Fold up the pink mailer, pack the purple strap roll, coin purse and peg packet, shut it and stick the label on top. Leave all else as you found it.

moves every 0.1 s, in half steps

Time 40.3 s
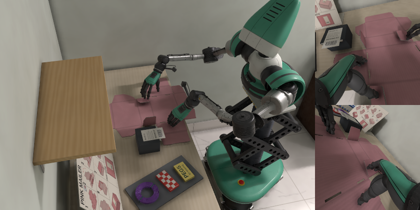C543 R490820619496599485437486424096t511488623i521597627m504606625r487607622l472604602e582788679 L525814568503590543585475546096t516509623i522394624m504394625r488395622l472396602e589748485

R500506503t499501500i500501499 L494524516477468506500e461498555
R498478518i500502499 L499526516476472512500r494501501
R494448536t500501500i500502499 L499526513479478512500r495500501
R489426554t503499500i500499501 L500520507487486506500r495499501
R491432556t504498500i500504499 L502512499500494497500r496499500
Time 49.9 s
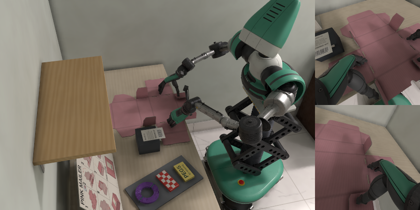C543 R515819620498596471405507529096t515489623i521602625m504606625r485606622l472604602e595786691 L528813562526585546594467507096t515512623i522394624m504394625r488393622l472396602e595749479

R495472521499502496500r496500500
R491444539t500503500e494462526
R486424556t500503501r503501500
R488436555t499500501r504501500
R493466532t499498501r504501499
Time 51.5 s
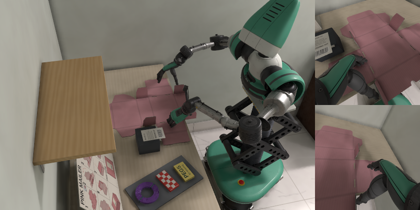C543 R513805631500596471405509529096t515488623i521602625m504606625r488607622l472604602e595776698 L528813562526585546594467507096t515512623i522394624m504394625r487393622l472396602e595749479

hold
hold
Lr499498500
hold
Lr499498499
hold
hold
hold
Lr498498500
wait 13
Lr498498499
hold
hold
hold
Lr498498500
hold
hold
hold
Lr498498500
hold
hold
hold
Lr498498500
hold
hold
hold
hold
hold
hold
hold
hold
R499492491501486502500t500509501i500496500m500495500r500495500l500497502
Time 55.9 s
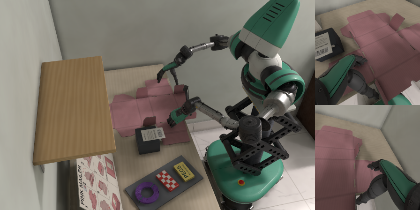C543 R513805631500596471405509529096t515488623i521603625m504606625r488607622l472604602e595776698 L528813562526585546594467507096t515512623i522394624m504394625r488393622l472396602e595749479

R498484484502470503500t500515501i500491500m500490500r500490500l500493504
R495478479503462505500t500516501i500490500m500488500r500488500l501491505
R495478479505462507500t500512500i500493499m500488500r500488500l501491504
R493482476505462507500i500492499m500488500r500489500l501490504
R491486474503462505500t500507500i500498500m500498500r500494500l500494502
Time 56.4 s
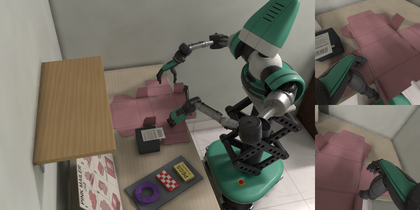C543 R512801626504597475400504500069t515506624i521591625m504590625r488590622l473593608e593774699 L528813562526585546594467507096t515512623i522394624m504394625r488393622l472396602e595749479

R488494472503462505500t501518499i500491500m500496500r500496500l500495501
R486498473503462505500t500500501i500497500m500498500
R483502473503462505500t500496500m500496500l499503499
R481502474502462506500l499504499 L506506501499500496500t500492501i499507501m500504500r499502500l500502501
R481506474502462506500 L507482500491496504500t500486501i499512501m500509500r500508500l500506503
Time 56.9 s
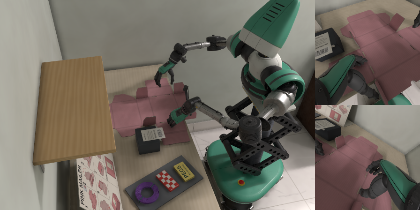C543 R509800619507598479405500467061t515509624i521585625m504586625r488587622l473586610e588776695 L528813562526585545594467507096t515511623i521396625m504395625r488393622l472396602e595749479

R481506477505462507500 L512456499480492514500t500483501i500515501m500513500r500512500l500508504
R483508476505462507500l499502499 L514432500473488521500t500493500i500512500m500513500r500512500e497452500
R484508477503462505500 L517430503470488524500t500494500i500505500m500511500r500512500l500504502
R484510477502464506500 L518438519470488524500i500503500m500505500r500505500l501507503
R484512477503464505500 L522454538470488524500t500495500m500500501r500505500l501507503
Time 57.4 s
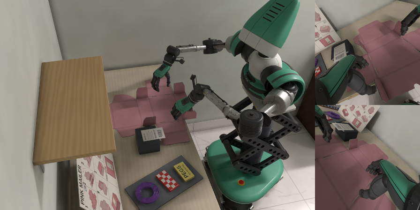C543 R505802613508598485421497438062t515508624i521585625m504586625r488587622l473587610e581778688 L531799563507596527597486521068t515495624i521412625m504412625r487410622l472405607e593739480

R484514477505462507500l500503499 L525476556470488524500t500489500i500506500m500501500
R484514477505462507500l500503499 L526496565470488524500t500499500i500501500m500502500
R485514479503462508500 L527508569471490525500
R485514479502462506500 L525512570471490525500e443492614
R488518479503462505500 L526522568472492527500e451498618
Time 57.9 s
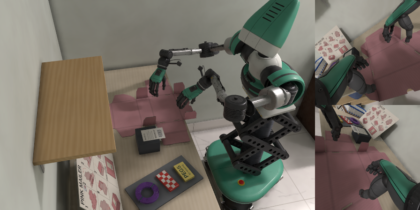C543 R501806608507599490446496416062t515508624i521585625m504586625r488587622l473587610e575779680 L536798577485599502594514531064t515492624i521414625m504413625r487412622l473411609e579736501

R488518479503462505500 L526532565476496529500e462510620
R491522480505462507500 L527548559482502533500
R491520480505462507500 L525556556488508535500e483548590
R493524483505462507500 L526566550489512537500e493576576
R493524483503462505500 L525570549489512537500e503596567
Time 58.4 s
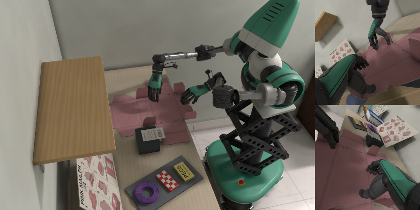C543 R498811603505600496477497403062t515508624i521585625m504586625r488587622l473587610e568780671 L541809592457590488586544525064t515492624i521413625m504413625r487412622l473411609e572745526

R494524485503462505500 L525570549489512537500e514598564
R496524483503462505500 L525566546493512535500e520590559
R494524485505462507500 L518542532496508522500e517558537
R494528485505466507500 L505516511e508526511
R496536491503478505500 L483498497e502510486
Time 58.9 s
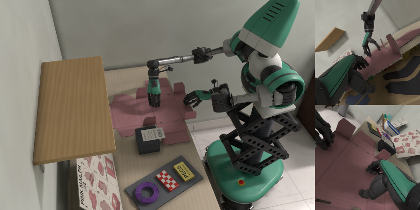C543 R497817600501600500507500400062t515508624i521585625m504586625r488587622l473587610e563778662 L545821601437577486575564516064t515493624i521413625m504413625r487412622l473411609e575762538

R499544496 L470498492500500500500i500501500m500501500r500501500l500501500e501512474
R501532502 L465494493e501510474
R502524503 L471488494t500497500i500502500m500503500r500503500e501506477
Ri500502500 L478472496502502496500t500494500m500501500r500504500l499503500e499502471
R501524502m500502501 L480456497503502490500t500485500i500507500m500503500r500506500l500505500e499500464
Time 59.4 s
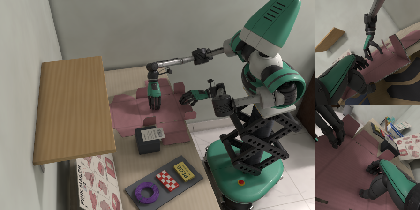C543 R496821599499600499514499401061t514508624i521584625m504584625r488587622l473587610e563778660 L539818599438577486575564516061t515491624i521415625m504415625r488415622l473413609e576764532

L472444495505500479500t500499500i500504500m500504500r500504500l500504500e501504453
Rt501500501i500503501l499503499 L457442491505498469500i500505500m500505500r500505500l500504500e501496450
L442450487508500463500i500503500m500505500r500504500l500503500
Rm500503501 L436460486508500460500t500492500i500502500m500501500r500505500l500505500
L439480487508500460500t500479499i500507499m500502499l500503500
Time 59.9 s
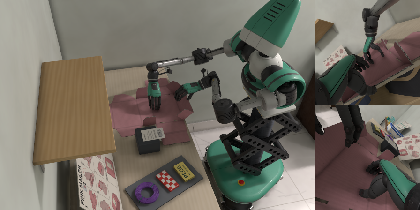C543 R496821599499600499514499401061t514509625i521584626m504585625r488587622l473587610e563778660 L532808598457590491588544518062t515497624i521421625m504421625r488421622l473419609e576763521

Rt502499500i500504500 L449496490508500463500t501472498i500509499m500503499
Rm500503500 L464510491508500463500t502464495i500513498m500506499
L477518495508500460500t502470495i500510498m500505499e500500497
Ri500505500 L486526498508498460500t502479495i500507498e500504503
L492530499508498460500t501490497i500502499e502508506
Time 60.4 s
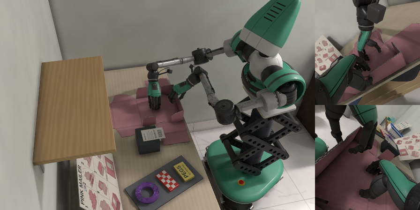C543 R496821599499600499514499401062t514508624i521584625m504586625r488587622l473587610e563778660 L525808596489599497597511520024t515469622i521435623m504426624r488424622l473422609e576762520

L492536499508500460500t502490497e503514508
Rt503499500 L492536499509500461500t501493498e503512510
Ri501506500 L494536499507500465500t501492498
L497536500505500472500t501493498
L499534498503500480500t501492498
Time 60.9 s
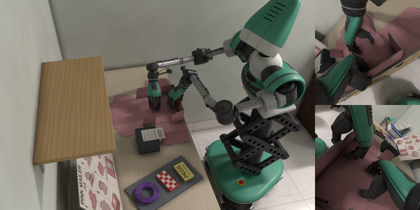C543 R496821599499600499514499401062t515508624i521584625m504587625r488587622l473587610e563778660 L526817597523597505595477520020t516467621i521436623m504427624r488424622l473422609e577766522

Rt503499500 L499530498504498488500t501493498
Ri500506500m500500501 L499526498t501492498
L502526499499500496500t501488496i500502500m500501501
Ri501507500 L503526500499500496500m500500501
R501524502503500498500 Lt502478491i499513497m500511500r500504501l500505500
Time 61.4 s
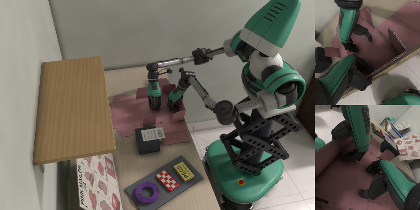C543 R496821599499600499514499401063t515508624i521585625m504587625r488587622l473588610e563778660 L526819597527596505594473519019t516466621i521437623m504428622r488425621l473422609e577767523

Rt503499501m500500501 L502526499t502478491i499513497m500511500r500509501l500510500
Lt502478491i500511497m500510499r500512501l500513500
R500524503m501500501 Lt503478491i500507498m500507499r500511501l500512500
Rt501505500i499498500m501499500l500500499 Lt503478491i500507499m500505500r500507501l500509500
Rt501514499i499492500m500497500 Lt503478491i500507498m500504500r500505501
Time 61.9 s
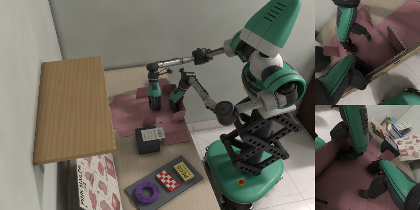C543 R496821598498600500515500401066t515507625i522591625m504585625r488587622l473588610e563778660 L527820597527596506594472519002t516462620i520448621m504442622r488438621l472436610e578768523

Rt501525497i499486500m500494499 Lt503476490i500509498m500504500r500504500l500504500
Rt502531495i499483500m501492499 Lt503475489i500510497m500504500r500504500l500504500
Rt502522497m501495500 Lt503474488r500504500l500504500
Rt501503500i500489500m500500501 Lt503473488i499512496m500504500r500504500l500504500
Rt499477503i501498500m500506501r500498500l499503499 Lm501504499
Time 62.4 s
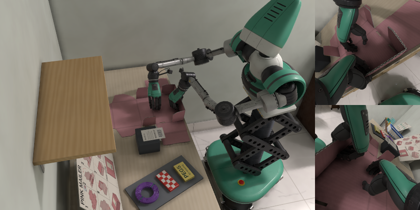C543 R497821598499600498515498401035t517533621i520585625m504579625r488587622l473584611e563779660 L527820597527596507594472519000t516462622i521449622m504447622r488445622l472443610e578768523

Rt498475503i501500500m500507501r500499500l500500499 Lt503472487
Rt499477502
Rt498477501m500506500r500501500l500500499
Rt498478500l498507498
Rt498479500l498507498
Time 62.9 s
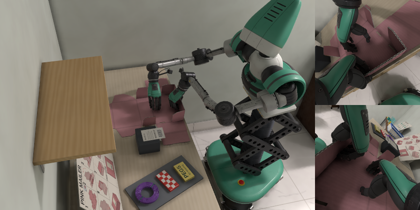C543 R497821598499600499514500401055t516516624i521586625m504585625r488586622l474580611e563778660 L527820597527596507594472520000t517462622i521449623m505447623r488447621l472445610e578768523

R499504508501502502500t499481499i501500501m499504501r500502500l498509498
R499464506500506507500t500489499m499504501
R498422504498508514500t501506500i500493500m500495500r500495500l499501499
R498394504496508515500t501515501i500490500m500488500r500488500l500492499
R489406513496508515500t501515501i499490500r500488500l500490500
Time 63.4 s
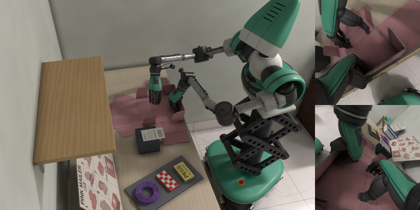C543 R497808599491600498510499401065t515502624i521582626m504584625r488582622l472585610e564777666 L527820597528596507594471519000t516463622i521450623m505448622r488447621l472445610e577768523

R465428530496508515500t500513501i500488500m500488500r500488500l500490499
R441458549496508515500t500512500i500494500m500489500r500495500l500495500
R426484562496508515500t500511500i500493500m500495500r500495500l500495500
R419502569494508516500t500510500m500495500r500497500l500495500
R418508571494508516500t501509498i500491498m500496499l500496500
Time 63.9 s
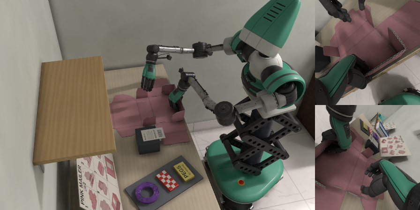C543 R485797609479598496504496400036t515519624i521570626m504571625r488571622l472574609e562772668 L527820597528596507594471519000t516463622i521450623m505448622r488447621l472445610e578768523

R431508559496506512500t499500500i500499500m500498500l500499500
R460506531499504508500t499500500l500499500
R486504508t500511498i500496499m500497499
R497504500t500501500i500502500m500501500
Rt500500501i500502500m500501500
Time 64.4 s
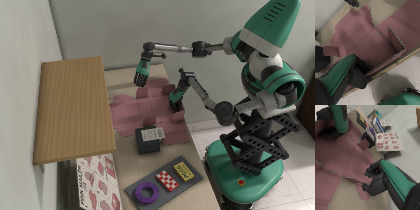C543 R474798618471595494501494400023t515528623i521565625m504567625r488569622l472571609e561770668 L527820597528596507594471519000t516463622i521450623m505448622r488447621l472445610e578768523

hold
hold
R496504501
hold
R496504501
R496504501
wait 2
R494528499
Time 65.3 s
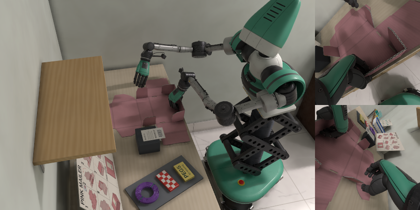C543 R473798618471595494501494400029t515525625i521568625m504569625r488569622l472571609e561770668 L527820597528596507594471519000t516463622i521450623m505448622r488447621l472445610e578768523

R492554499t500505499i500497500m500498500r500497500l500497500
R492572499t500507499i500495500m500495500r500495500l500495500
R494564502i500495500r500495500l500495500
R497542502t500504500i500495500m500495500r500495500l500495500
R498518501t500503500i500495500m500495500r500495500l500495500
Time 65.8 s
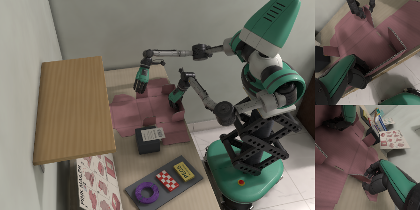C543 R473811618471595494501494400017t515531624i521563625m504564625r488564622l472565609e562774666 L527820597528596507594471519000t516463622i521450623m505448622r488447621l472445610e578768523

Rt500503500i500495500m500495500r500495500l500495500
Rt500503500i500495500m500495500r500495500l501495500
Rt500504500i500495500m500495500r500495500l501495500
Ri500494500m500495500r500495500l500495500
Rt500504500i500494500m500495500r500495500l500495500
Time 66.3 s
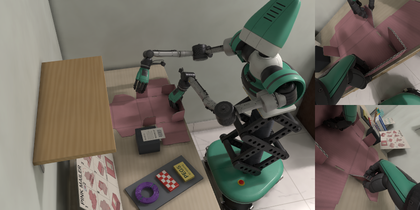C543 R473811618471595494501494400006t515535624i521556626m504557625r488557622l473558609e562774666 L527820597528596507594471519000t516463622i521450623m505448622r488447621l472445610e578768523

Rt500504500i500495500m500495500r500495500l500495500
Rt500503499i500498499m500499499r500499499l500495500
Rt501509497i499496498m500499499r500497499
Rt502516494i499494497m501498498
Rt502517494i499493497m501496498
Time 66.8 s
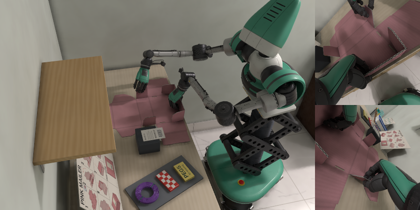C543 R473811618471595494501494400001t515537624i521551625m504554625r487554622l472551609e562774666 L527820597528596507594471519000t516463622i521450623m505448622r488447621l472445610e578768523

Rt502517494i500492497m501495498r501496498l500498500
Rt502516494m500495498r501495498
R505498504499500506500
R522490507499498516500r501496498e532516546
R538486512497496524500e553524568
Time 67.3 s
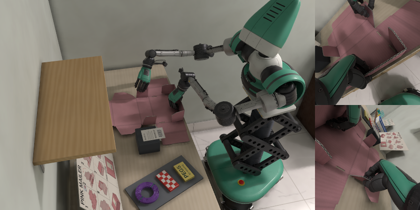C543 R475810618464593493502494400000t515538624i521551625m504553625r488554622l472549609e565776669 L526820597528596507594471519000t516463622i521450623m505448622r488447621l472445610e578768523

R546488514497494527500e561524572
R551496513497494527500e565522567
R551502510497494527500 Lr501504498
R553508512497494527500
R553514512497494527500t506516494r500498499
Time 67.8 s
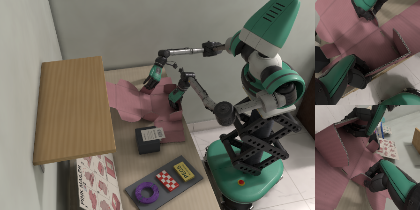C543 R486808621442581488509492401000t512538624i521551625m504553625r488553621l472549609e581781686 L527820597528596507594471519000t516463622i521451622m505448622r488447621l472445610e577768523

R553522509500492527500
R550532509500492527500
R545540508500494527500
R540548508499496526500t508515495i499491496m500497499
R531544505499496520500
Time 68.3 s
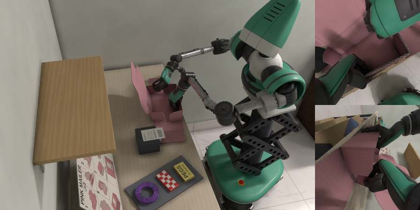C543 R497813623424563484515494401000t513539623i522552625m504553625r488553621l472549609e597782696 L527820597528596507594471519000t516463622i521451622m505447623r488447621l472445610e577768523

R515532504
hold
hold
hold
R500516503
R502520503
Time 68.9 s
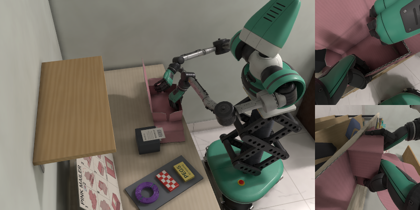C543 R498814623422561484516494401000t514539624i522552625m504553625r488553621l472549609e601783697 L527820597528596507594471519000t516463622i521451622m505447623r488447621l472445610e577768523

R507524503
R507522503t507515495i498490496r500499500l502500500
R504520502
hold
hold
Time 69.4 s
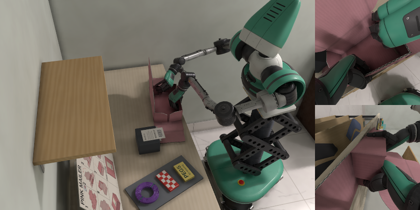C543 R499816623422560484516494401000t514539624i520552625m504553625r488554621l470550609e602783697 L527820597528596507594471519000t516463622i521451622m505447623r488447621l472445610e577768523

R495516496500490500500 L505512507496488498500
R491516491499480506500l504499499 L509508516496478498500
R489516488499474508500 L513508525498474497500e494488529
R488518486497474510500 L512508528498474497500e490480531
R488518484496474512500 L512508528498472497500e494484533
